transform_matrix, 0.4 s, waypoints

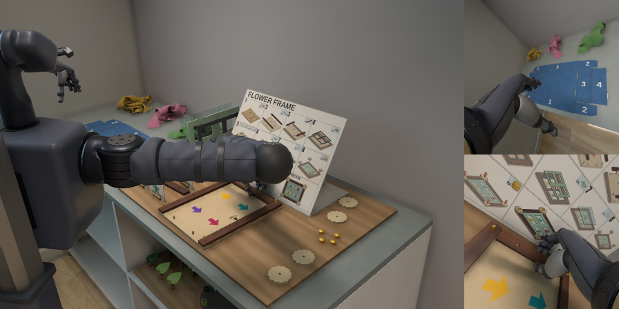R 441 -466 37, -3 -3 -100, 74 -67 0, 21, tips 14 28 124, 24 64 125, 6 65 125, -10 43 56, -22 42 51. L 596 216 300, 0 0 -100, -100 0 0, 96, tips 15 12 123, 21 -106 124, 4 -106 125, -13 -107 122, -28 -104 102. Base. Camera -721 -634 748, 88 18 -44, 18 -98 -5
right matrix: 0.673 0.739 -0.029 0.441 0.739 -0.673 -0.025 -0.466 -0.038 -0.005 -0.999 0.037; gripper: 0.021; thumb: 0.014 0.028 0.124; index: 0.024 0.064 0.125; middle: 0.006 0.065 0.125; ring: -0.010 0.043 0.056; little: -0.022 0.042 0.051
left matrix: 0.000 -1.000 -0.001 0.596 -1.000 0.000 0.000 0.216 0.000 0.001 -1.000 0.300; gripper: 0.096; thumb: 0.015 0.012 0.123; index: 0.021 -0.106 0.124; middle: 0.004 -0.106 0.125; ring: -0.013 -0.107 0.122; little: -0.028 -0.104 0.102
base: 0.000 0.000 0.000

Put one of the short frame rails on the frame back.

right matrix: 0.673 0.739 -0.029 0.441 0.739 -0.674 -0.025 -0.466 -0.039 -0.005 -0.999 0.036; gripper: 0.030; thumb: 0.014 0.024 0.124; index: 0.023 0.069 0.125; middle: 0.006 0.069 0.125
left matrix: -0.001 -1.000 -0.001 0.596 -1.000 0.001 0.000 0.216 0.000 0.001 -1.000 0.300
